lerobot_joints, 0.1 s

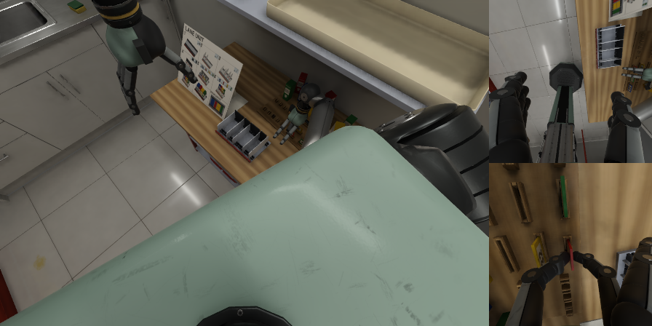R joints 17 8 56 72 -63 -98 -91, 426 -503 49, -2 10 -99, -16 98 11, 1, tips 0 -9 145, 23 102 130, 0 9 147, -23 102 129. L joints 130 3 -110 92 -71 39 -91, 484 -39 503, 0 0 -100, 0 -100 0, 126, tips 0 76 145, 23 -74 147, 0 -74 147, -23 -74 147. Torso joints 917. Base. Head -31 66. Camera 106 -33 820, 35 -21 -91, -52 -86 0
{"right_j1.pos": 17.1, "right_j2.pos": 8.1, "right_j3.pos": 55.5, "right_j4.pos": 71.8, "right_j5.pos": -62.8, "right_j6.pos": -97.9, "right_j7.pos": -91.2, "right_grip.pos": 0, "right_thumb_x.pos": 0.0, "right_thumb_y.pos": -9.3, "right_thumb_z.pos": 145.4, "right_index_x.pos": 23.0, "right_index_y.pos": 101.5, "right_index_z.pos": 130.2, "right_middle_x.pos": 0.0, "right_middle_y.pos": 9.0, "right_middle_z.pos": 146.9, "right_ring_x.pos": -23.0, "right_ring_y.pos": 102.4, "right_ring_z.pos": 129.3, "left_j1.pos": 130.3, "left_j2.pos": 3.1, "left_j3.pos": -110.0, "left_j4.pos": 92.5, "left_j5.pos": -70.7, "left_j6.pos": 39.4, "left_j7.pos": -91.0, "left_grip.pos": 100, "left_thumb_x.pos": 0.0, "left_thumb_y.pos": 75.7, "left_thumb_z.pos": 144.9, "left_index_x.pos": 23.0, "left_index_y.pos": -74.0, "left_index_z.pos": 146.6, "left_middle_x.pos": 0.0, "left_middle_y.pos": -74.0, "left_middle_z.pos": 146.6, "left_ring_x.pos": -23.0, "left_ring_y.pos": -74.0, "left_ring_z.pos": 146.6, "t1.pos": 917.1, "forward.pos": 0.0, "left.pos": 0.0, "turn_left.pos": 0.0, "pan.pos": -31.1, "tilt.pos": 66.0}

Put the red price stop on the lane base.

{"right_j1.pos": 17.9, "right_j2.pos": 7.3, "right_j3.pos": 57.0, "right_j4.pos": 72.9, "right_j5.pos": -63.4, "right_j6.pos": -99.8, "right_j7.pos": -91.7, "right_grip.pos": 0, "right_thumb_x.pos": 0.0, "right_thumb_y.pos": 0.7, "right_thumb_z.pos": 140.4, "right_index_x.pos": 23.0, "right_index_y.pos": 94.5, "right_index_z.pos": 136.2, "right_middle_x.pos": 0.0, "right_middle_y.pos": -8.0, "right_middle_z.pos": 138.9, "right_ring_x.pos": -23.0, "right_ring_y.pos": 96.5, "right_ring_z.pos": 134.4, "left_j1.pos": 130.3, "left_j2.pos": 3.1, "left_j3.pos": -110.0, "left_j4.pos": 92.5, "left_j5.pos": -70.7, "left_j6.pos": 39.4, "left_j7.pos": -91.0, "left_grip.pos": 100, "left_thumb_x.pos": 0.0, "left_thumb_y.pos": 75.7, "left_thumb_z.pos": 144.9, "left_index_x.pos": 23.0, "left_index_y.pos": -74.0, "left_index_z.pos": 146.6, "left_middle_x.pos": 0.0, "left_middle_y.pos": -74.0, "left_middle_z.pos": 146.6, "left_ring_x.pos": -23.0, "left_ring_y.pos": -74.0, "left_ring_z.pos": 146.6, "t1.pos": 917.1, "forward.pos": 0.1, "left.pos": 0.2, "turn_left.pos": 0.0, "pan.pos": -31.1, "tilt.pos": 65.9}
